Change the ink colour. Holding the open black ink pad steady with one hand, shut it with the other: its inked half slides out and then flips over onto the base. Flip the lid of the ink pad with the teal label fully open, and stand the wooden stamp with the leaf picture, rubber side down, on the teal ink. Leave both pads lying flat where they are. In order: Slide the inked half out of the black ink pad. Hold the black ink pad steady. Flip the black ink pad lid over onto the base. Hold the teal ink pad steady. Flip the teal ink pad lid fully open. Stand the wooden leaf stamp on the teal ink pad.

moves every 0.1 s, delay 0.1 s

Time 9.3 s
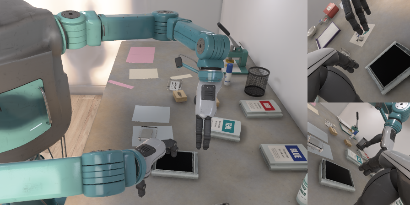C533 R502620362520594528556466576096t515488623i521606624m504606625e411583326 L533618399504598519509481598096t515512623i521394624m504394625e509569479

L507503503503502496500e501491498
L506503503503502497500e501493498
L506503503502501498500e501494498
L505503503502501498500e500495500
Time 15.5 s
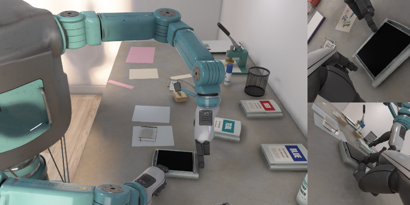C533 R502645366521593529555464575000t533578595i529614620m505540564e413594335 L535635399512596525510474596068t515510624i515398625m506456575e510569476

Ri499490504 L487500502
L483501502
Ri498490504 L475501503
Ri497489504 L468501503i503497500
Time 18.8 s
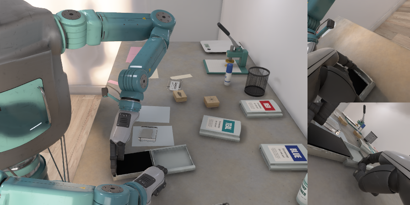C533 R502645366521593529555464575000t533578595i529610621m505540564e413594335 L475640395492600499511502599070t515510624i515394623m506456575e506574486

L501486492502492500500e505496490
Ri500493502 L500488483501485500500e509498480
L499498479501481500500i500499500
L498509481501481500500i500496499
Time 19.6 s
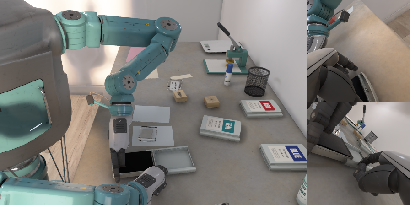C533 R502645366521593529555464575000t533578595i529610621m505540564e413594335 L475640387491600499482500598069t515510624i515397625m506456575e510578474

L500504500
hold
hold
hold
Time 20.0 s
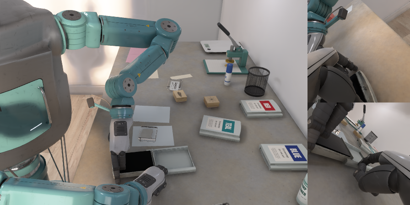C533 R502645366521593529555464575000t533578595i529610621m505540564e413594335 L475641387491600498482500598068t515510624i515397625m506456575e510578474

Lt500492501i500506501
Lt500487501i500512501
Lt500487500
Lt500502500
Lt499500501i500495500m500500499
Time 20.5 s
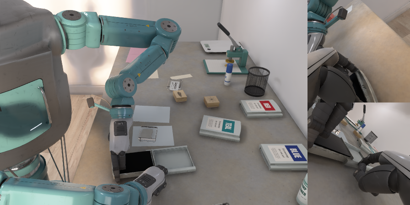C533 R502645366521593529555464575000t533578595i529610621m505540564e413594335 L474641387491600498482500598054t516501624i515408626m506456575e510578475

Lt499496501i499498501m500500497
Lt500492500i500502500
Lt500493500m500500497
Lm500500497
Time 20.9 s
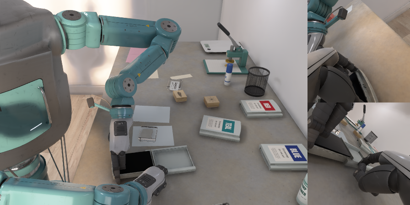C533 R502645366521593529555464575000t533578595i529610621m505540564e413594335 L474641387491600498482500598054t516500625i515406626m506456572e510578474

Lm500500497
Ri500494503 Lt500494500m500500497
L500500500i500503500m500500497
L499500504500505500500m500500497
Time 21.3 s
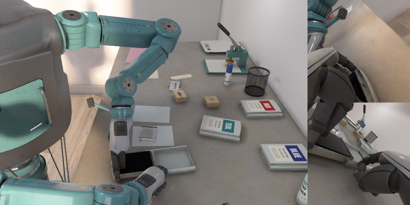C533 R502645366521593529555464575000t533578595i529610622m505540564e413594335 L474641387491600499482500598053t516499625i515406626m506456568e510578474

Ri500493502 L498500509500510500500i500504501
L498500513500513500500t499496500
L497500514500513500500
Ri499495502 L498500514500512500500
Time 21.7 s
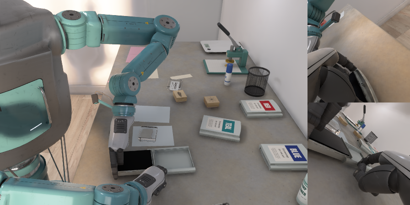C533 R502645366521593529555464575000t533578595i530609622m505540564e413594335 L474641392492600500498500600053t516498624i514405626m506456566e508576480

Ri499496501 L498500513500510500500
Ri498496501 L499500510500507500500
Ri498495501 L500500507501505500500
L500500504501503501500
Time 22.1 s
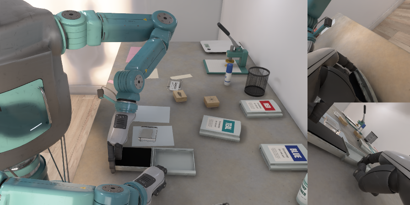C533 R502645366521593529555464576000t533578595i530610621m505540564e413594335 L473641396492600501509500600053t516498624i515405626m506456566e506574485

hold
Ri498494502
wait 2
Ri498494502 L500496500
L499491499500499500500
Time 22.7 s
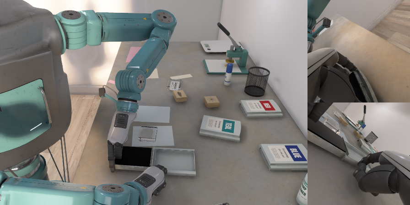C533 R502645366521593529555464576000t533578595i529610621m505540564e413594335 L473641396491600501510500599053t515498624i515405626m506456566e506574485

Ri497494502 L500485499500499502500
L503480499500500504500
L508475499501500505500
L513472499501500506500
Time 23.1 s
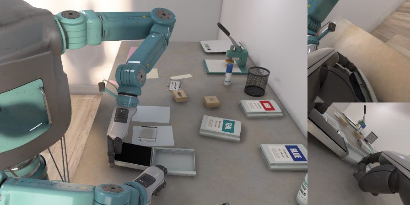C533 R502645366521593529555464576000t533578595i528610621m505540564e413594335 L474634396488599501509500600053t515498624i515406626m506456566e505571487

L518470498501500506500
L522470497501500505500
L527473497501500505500
Ri499494503 L531477497500500505500
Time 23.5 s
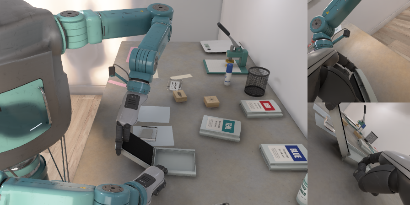C533 R502645366521593529555464576000t533578595i528610621m505540564e413594335 L481621395480598502509499600053t516499624i515406626m506456566e505567489

L535482497500500504500
Ri500494502 L537486496500500503500
Ri500494502 L539493495500500501500
L539499496500500498500e505496490
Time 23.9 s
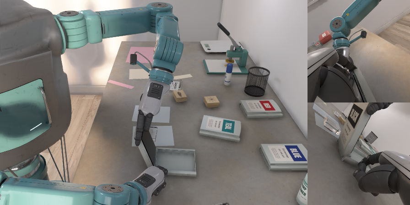C533 R502645366521593529555464576000t533578595i528610622m505540564e413594335 L496614394475597502509500600053t516499624i515406626m506456566e505567488

L538506496500500496500
L537511496500500495500
Ri500495501 L534517497500500495500
L531522497500500495500
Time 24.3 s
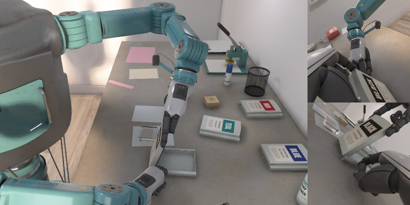C533 R502645366521593529555464575000t533578595i528610622m505540564e413594335 L512616393479598502509500600053t516500624i515406626m506456566e507566483

L526525497500500495500
L521527498500500495500
L515526498499500494500
Ri500494502 L511525499499500494500
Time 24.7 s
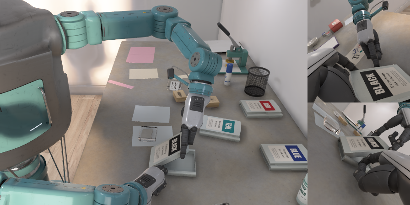C533 R502645366521593529555464575000t533578595i529610621m505540564e413594335 L522626392486599502509499600053t515500624i515407626m506456566e509569480

L507523499499500495500
L505521499500500495500
L502516499500500496500
L501512499500500497500
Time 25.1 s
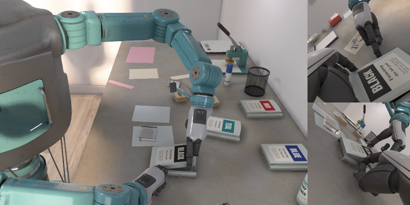C533 R502645366521593529555464575000t533578595i529610621m505540564e413594335 L526636391493600501509499600053t515500624i515407626m506456566e509572479

L500507500
hold
L500501500
L500501500500500500500
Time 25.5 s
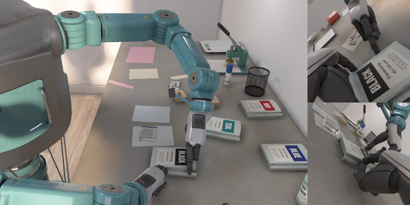C533 R502645366521593529555464575000t533578595i529610621m505540564e413594335 L526638391495600501509500600053t514500624i515407626m506456566e509572479

hold
Lt500497500i500501500
Lt501500500i501500500
Lt500501500i500499500
Lt500502500i500498500
Ri500494503 Lt500502500i500497500
Lt500503500i500497500
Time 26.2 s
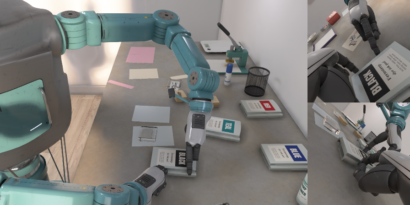C533 R502645366521593529555464575000t533578595i529610621m505540564e413594335 L526638391495600501509500600057t514502624i515404626m506456566e509572479

Lt500508500i500492498m500500503
Li500493498m500501505
Lt501504500i500495499m500500506
Ri500494502 Li500499500m500500505
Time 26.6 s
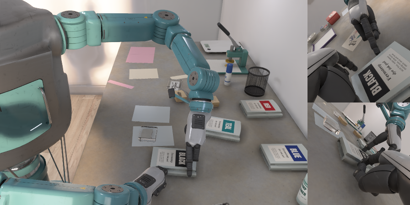C533 R502645366521593529555464575000t533578595i529610622m505540564e413594335 L526638391495600501509500600068t514510624i515396624m506457571e509572479

Li500502501
Lm500500502
hold
Ri499494501
hold
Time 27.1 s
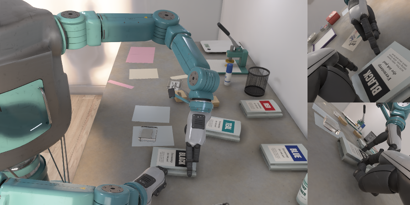C533 R502645366521593529555464575000t533578595i529610622m505540564e413594335 L526638391495600501509500600067t515509624i515398625m506456574e509572479

Ri500495501
Ri500495501
R500502499 L500499500
R500497499 L501494500
R500488498 L501486500
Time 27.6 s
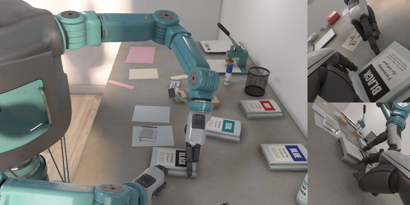C533 R502645366521593529555464575000t533578595i529609621m505540564e413594334 L526637391495600501509500600067t515509624i515398625m506456574e509572479

R499474492 L500473499
R499465488i500503500 L499465500e499488504
R499475490i500505499 L499475500
L500491500
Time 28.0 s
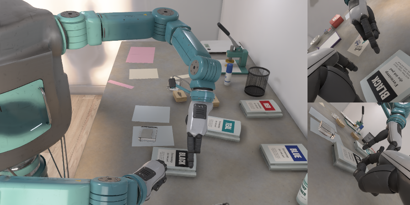C533 R502634362521594528555466576000t533578595i529607622m505540564e411588329 L526626391495600501509500600067t515509624i515398625m506456574e508568481

hold
R500500500
hold
Li501499500m500500501
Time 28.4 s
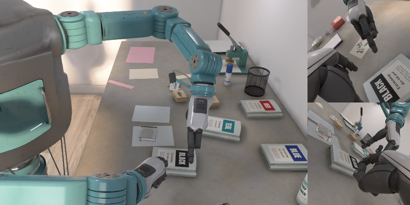C533 R502634362520594528555466576000t533578595i529610621m505540564e411588329 L526625391495600501509500600067t515509624i515398625m506456574e508568481

Li502498500m499499512
Lt500502500i504497500m498491532
Lt500503499i505497499m498462547
Lt500503499i504497499m498441538
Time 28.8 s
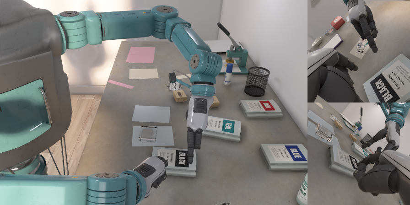C533 R502634362520594528555466576000t533578595i529610621m505540564e411588329 L526625391495600501509500600070t515510624i518397625m505454596e508568481

Lm500447519
Lm501473503
Lm500489499
hold
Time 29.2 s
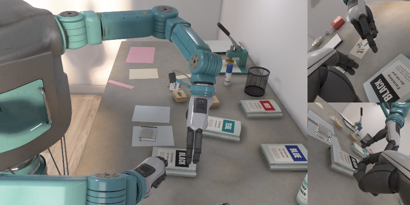C533 R502634362520594528555466576000t533578595i529610621m505540564e411588329 L526625391495600501509500600096t515512623i521395624m504398626e508568481

hold
hold
hold
R491497494500505500500 L515498515499502499500t500498501i500501501m500501500
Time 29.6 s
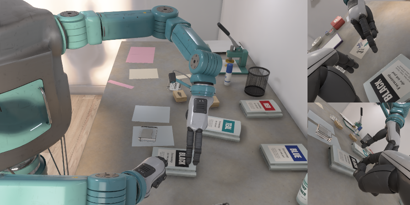C533 R502634362520594528555466576000t533578595i529610621m505540564e411588329 L526625391495600501509500600096t515512623i521395624m504394625e508568481

R481493488500510500500 L530497529499504499500
R476491485500512500500 L536497537499505499500
R476491487500512500500 L535498536500505499500
R477492487500512500500 L536501537500505498500
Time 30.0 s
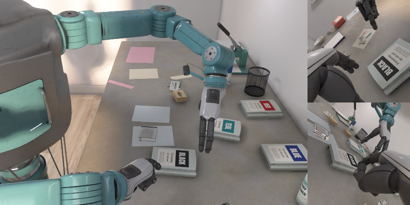C533 R493631357525594523567466566000t533578595i529610621m505540564e398585313 L539624405497600500516501599096t515510624i521396625m504395625e506569485

R476492487500511500500 L536503536499505498500
R476492487501511500500 L536507536499505498500
R477492487501512500500 L535510535500504499500e503501491
R478492488500511501500 L534512534500504499500e506502485
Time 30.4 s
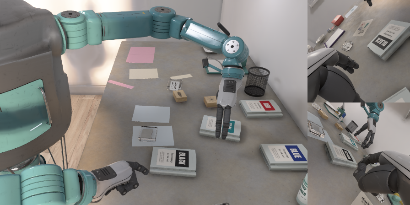C533 R484627351529594519577465554000t533578595i529610621m505540564e386576303 L554627420498600498523502597096t515510624i521396625m504395625e507570484

R479492489500510501500e488449491 L533511532500505498500
R486495492501507500500e495456497 L522508521
R494497496e500478501 L509503508
Re499497500
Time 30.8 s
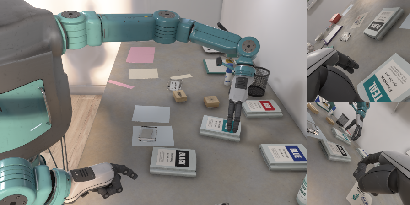C533 R478625347531594517582465545000t533578595i529610621m505540564e383560301 L564630429500600498527502596096t515510624i521396625m504395625e509571478

R500501500500500501500
hold
hold
L505512499t500499500i500502500m500502500
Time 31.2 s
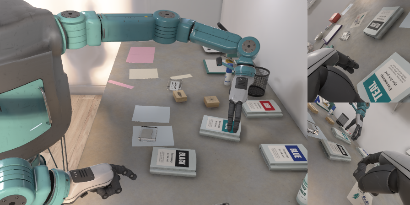C533 R478625347530594517582466545000t533578595i529610621m505540564e383561301 L564630429500600498527502596096t515510624i521396625m504395625e509571478

L510523497
L509523497i500501500
L504514498
L500506500
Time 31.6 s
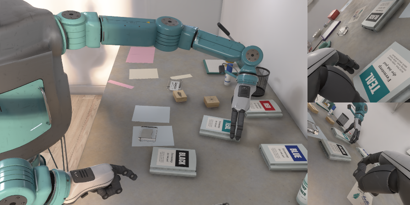C533 R478625347530594516582466545000t533578595i529610621m505540564e383561301 L567638428500600498527502596096t515509624i521397625m504397625e511576470

hold
hold
hold
Lt500497501i500505501m500503500
Lt500494501i500507501m500506500
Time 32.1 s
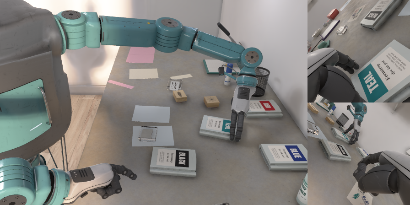C533 R478625347530594516582466545000t533578595i529610621m505540564e383561301 L567638428500600498527502596096t515509624i521398625m504397625e511576470

hold
Li500504500m500505500
Lt500497501m500502500
Lt500496502i500503501
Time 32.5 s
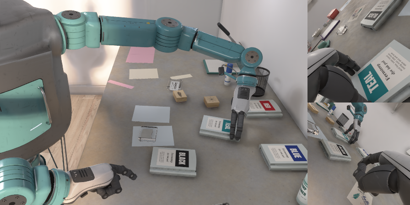C533 R478625347530594517582466545000t533578595i529610621m505540564e383561301 L567638428500600498527502596087t515505625i521404625m504403625e511576470

Lt500495502i500503501m500502501
hold
Lm500502500
Li500503500
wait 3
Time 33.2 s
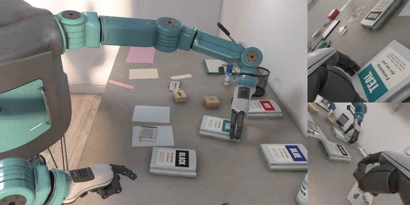C533 R478625347530594517582466545000t533578595i529610621m505540564e383561301 L566638428500600498527502596084t515504625i521406626m504405625e511576470

hold
hold
Lm500515500
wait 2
Lt500494501m500510500
Lt500493501
hold
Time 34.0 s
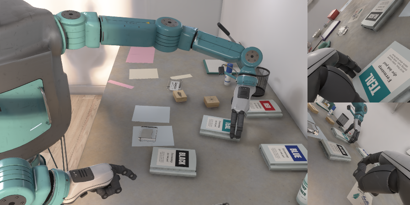C533 R478625347530594517582466545000t533578595i529610621m505540564e383561301 L566638428500600498527502596081t515505625i521407626m504410626e511575470

Lt500494501
hold
hold
L500503502499500492500
L498502502498500485500
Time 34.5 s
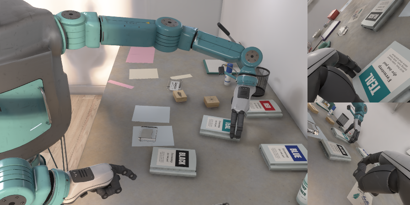C533 R478625347530594517582466545000t533578595i529610621m505540564e383561301 L567638428504600497527502596081t516505625i521407626m504410626e510575474

L497502503498500481500
R500500500 L497501501497500481500
L497501501497499481500
L497500501497499481500
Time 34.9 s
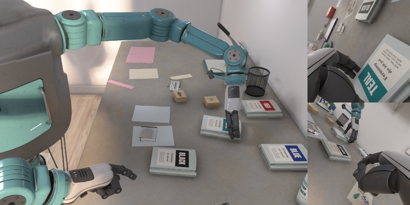C533 R477625347530594517582466545000t533578595i529610621m505540564e383561301 L566638428531595493527498596080t516505625i521407626m503412626e504572490

L497500501497500481500i500501500m500505500
L497500500497501482500i500502500
L498499500497500488500
L498498501498500494500
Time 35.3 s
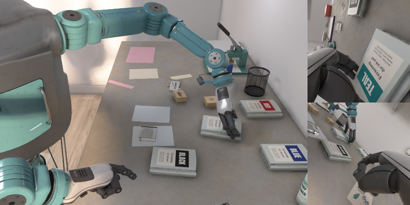C533 R477625348530594517582466545000t533578595i529610621m505540564e383561301 L566637428552585490526496596080t516505625i521407626m503413626e499570498

L498492501498500498500
L497488501498501500500
L498490500498500500500
L499496500499500500500
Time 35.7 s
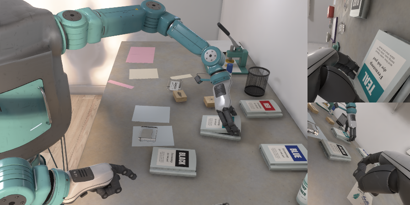C533 R477625347530594516582466545000t533578595i529610621m505540564e383561301 L565634429554583487526498597079t516505625i521409626m503412627e497568501

hold
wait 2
L500499500499500499500
hold
L499499500500500500500
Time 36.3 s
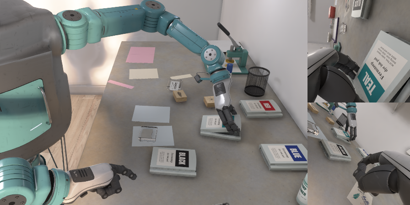C533 R478625347530594517582466545000t533578595i529610621m505540564e383561301 L565633429554583487526498596079t516505625i521409626m503412627e497568501

L500500500
hold
hold
Li500507501
hold
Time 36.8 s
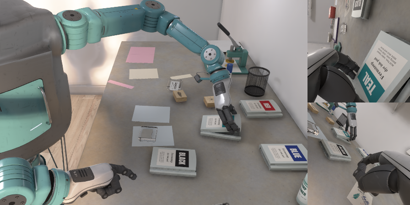C533 R478625347530594517582466545000t533578595i529610621m505540564e383561301 L565633429554583487526498596079t516505625i521409626m503412627e497568501

hold
Li501505500
hold
hold
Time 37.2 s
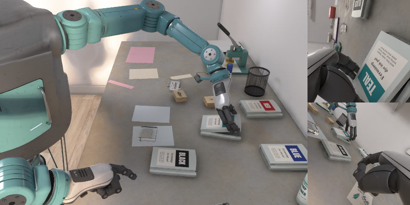C533 R478625347530594517582466545000t533578595i529610621m505540564e383561301 L565633429554583487526498596078t516505625i521413627m503413627e497568501

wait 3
Lm500493500
hold
Lm500493500
Lm500493500
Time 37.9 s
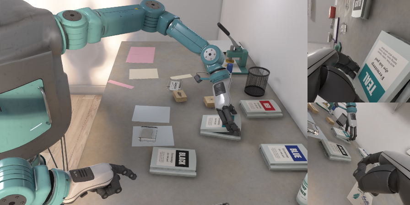C533 R478625347530594517582466545000t533578595i529610621m505540564e383561301 L565633429554583487526498596080t515505625i522412626m503409627e497568501

Lm500493500
Lm500493499
Lm500494499
hold
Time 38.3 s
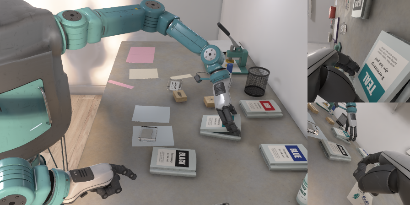C533 R478625347530594517582466545000t533578595i529610621m505540564e383561301 L565633429554583487526498596084t515505625i522412626m503400626e497568501

hold
L496487500503499506500
L492475501506497511500
L489472502507496514500
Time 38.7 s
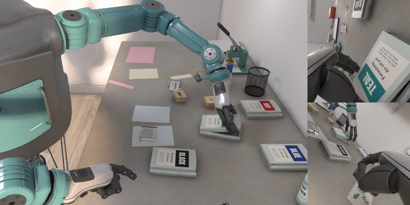C533 R478625347530594516582466545000t533578595i529610621m505540564e383561301 L564630429549586489525497597085t515505625i522412626m503397626e497568501

L488476503506496515500
L486478503506496516500
L483480505506496515500
L479483505504496512500
